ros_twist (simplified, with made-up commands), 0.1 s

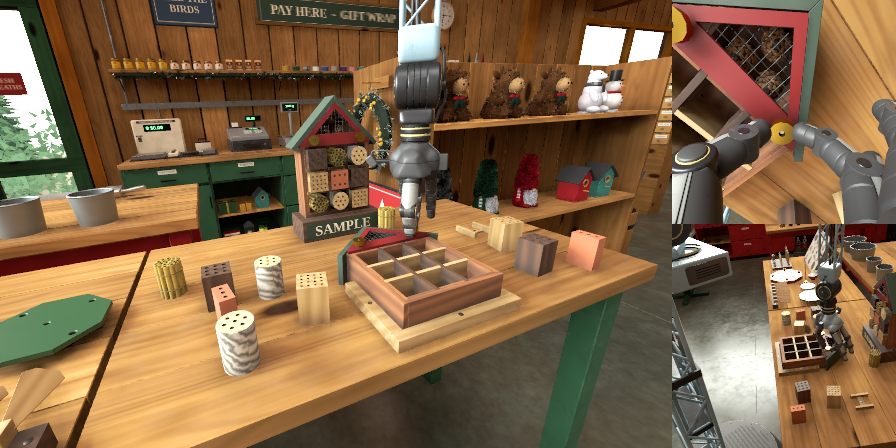R 509 -232 93, 0 0 -100, 22 -98 0, 19, tips 0 -24 175, 30 95 176, 0 18 177, -30 99 175. Base. Camera 272 388 325, 55 -77 -33, -82 -57 -5

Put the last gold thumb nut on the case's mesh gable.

twist: {linear: {x: -0.002, y: 0.003, z: -0.001}, angular: {x: 0.01, y: 0.01, z: -2.06}}
gripper: {position: 0.004}
thumb: {thumb_x: 0.000, thumb_y: 0.000, thumb_z: 0.000}
index: {index_x: 0.000, index_y: 0.000, index_z: 0.000}
middle: {middle_x: 0.000, middle_y: 0.000, middle_z: 0.000}
ring: {ring_x: 0.000, ring_y: 0.000, ring_z: 0.000}
cmd_vel: {linear: {x: 0.000, y: 0.000}, angular: {z: 0.00}}
